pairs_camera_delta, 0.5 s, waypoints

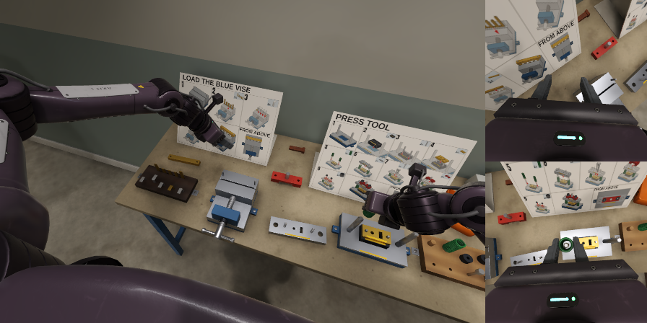R 358 120 608, 16 15 98, 94 27 -20, 27. L -61 -77 780, 47 28 84, 52 68 -52, 57. Base. Camera 1617, 0 -60 -80

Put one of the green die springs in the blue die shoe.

R: position x=-5 y=+41 z=+54 rotation rx=-0.1 ry=-0.6 rz=-0.8 grip=-27 | L: position x=+1 y=+0 z=-1 | base forward=+0 left=+0 turn_left=+0.0
